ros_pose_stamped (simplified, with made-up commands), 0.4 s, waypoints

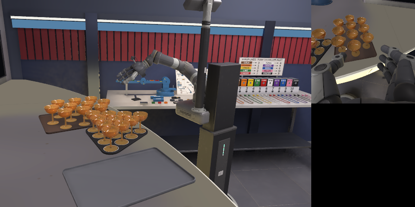R 396 439 230, 25 78 -57, 95 -30 0, 96, tips 0 -61 176, 30 58 178, 0 59 178, -30 58 178. Base. Camera -1109 1234 575, 78 -56 -29, -57 -82 3
pose: {position: {x: 0.3960, y: 0.4394, z: 0.2301}, orientation: {x: -0.716, y: -0.523, z: -0.372, w: 0.273}}
gripper: {position: 0.0963}
thumb: {thumb_x: 0.0000, thumb_y: -0.0606, thumb_z: 0.1763}
index: {index_x: 0.0303, index_y: 0.0581, index_z: 0.1779}
middle: {middle_x: 0.0000, middle_y: 0.0589, middle_z: 0.1784}
ring: {ring_x: -0.0303, ring_y: 0.0583, ring_z: 0.1780}
base: {forward: 0.0000, left: 0.0000, turn_left: 0.000}

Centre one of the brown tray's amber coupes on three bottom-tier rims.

pose: {position: {x: 0.3950, y: 0.4396, z: 0.2304}, orientation: {x: -0.716, y: -0.523, z: -0.373, w: 0.273}}
gripper: {position: 0.0968}
thumb: {thumb_x: 0.0000, thumb_y: -0.0611, thumb_z: 0.1763}
index: {index_x: 0.0303, index_y: 0.0584, index_z: 0.1779}
middle: {middle_x: 0.0000, middle_y: 0.0585, middle_z: 0.1784}
ring: {ring_x: -0.0303, ring_y: 0.0580, ring_z: 0.1779}
base: {forward: 0.0522, left: 0.0004, turn_left: 0.016}
